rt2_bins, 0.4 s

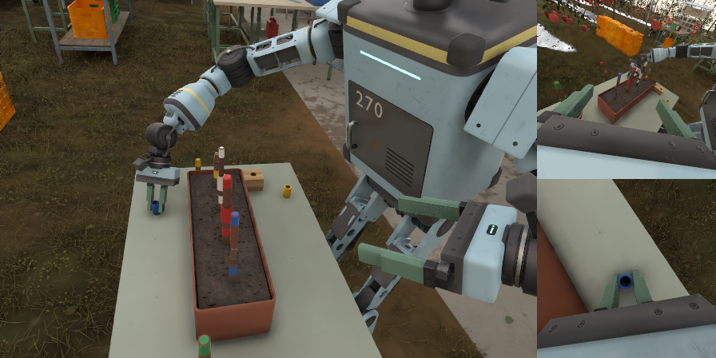R 580 -299 23, 25 37 -89, 81 -59 -1, 23. L 397 305 419, 36 -87 -35, -92 -38 1, 110. Base. Camera 701 493 706, -43 -69 -59, -88 47 9

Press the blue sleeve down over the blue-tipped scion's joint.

0 128 128 130 128 128 128 233 128 128 128 128 128 128 0 128 128 128
